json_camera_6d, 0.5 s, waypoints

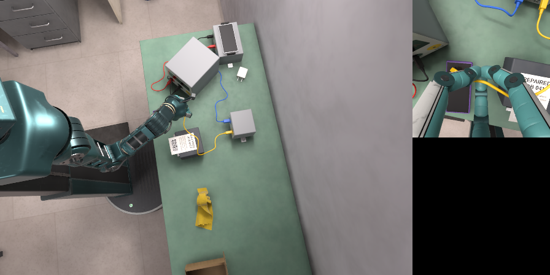R -84 -111 1157, 35 3 94, -8 100 0, 0, tips 0 -7 153, 5 3 154, -6 4 153. Base. Camera 1253, 0 -19 -98
{"arm": {"position": [-0.084, -0.111, 1.157], "rotation": [0.933, 0.071, -0.352, -0.077, 0.997, -0.005], "gripper": 0.000, "thumb": [0.000, -0.007, 0.153], "index": [0.005, 0.003, 0.154], "middle": [-0.006, 0.004, 0.153]}, "base": [0.000, 0.000, 0.000]}

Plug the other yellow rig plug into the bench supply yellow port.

{"arm": {"position": [-0.039, -0.123, 1.152], "rotation": [0.817, 0.380, -0.435, -0.409, 0.912, 0.027], "gripper": 0.002, "thumb": [0.000, 0.003, 0.146], "index": [-0.011, -0.007, 0.142], "middle": [0.009, -0.005, 0.143]}, "base": [0.000, 0.000, 0.000]}
